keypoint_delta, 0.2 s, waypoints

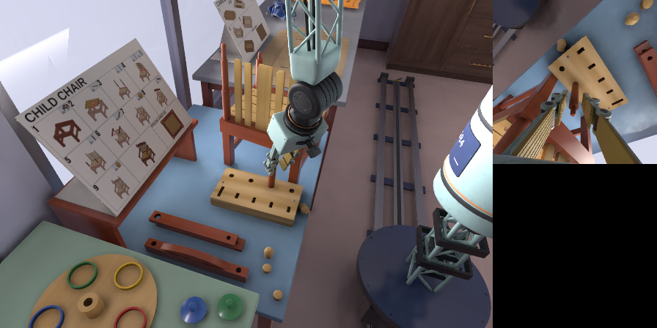R 99 659 675, -14 94 31, -90 1 -43, 36. Base. Camera 819, 0 70 72, 100 0 0

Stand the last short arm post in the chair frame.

R497518507499501499500501499 B500500500
